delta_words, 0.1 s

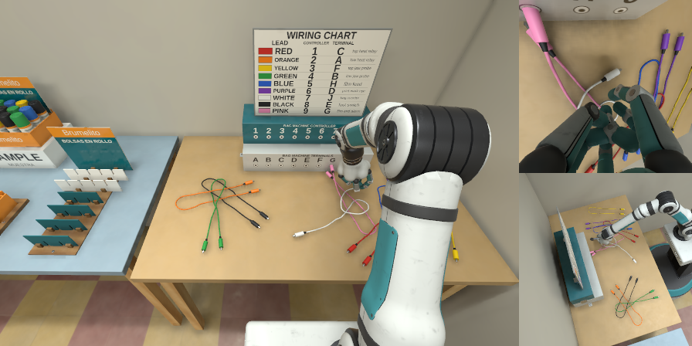R 355 661 597, 35 93 7, 48 -11 -87, 14, tips 0 23 110, 19 -6 146, 12 16 147, 1 -1 127, 21 10 84. Base. Head 0 45. Camera 1557, 0 71 71, 100 0 0

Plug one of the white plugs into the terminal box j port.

R right 1 down 22 away 16 ccw 1 open 9t500505491i500500500m500500500r505492489l499497509
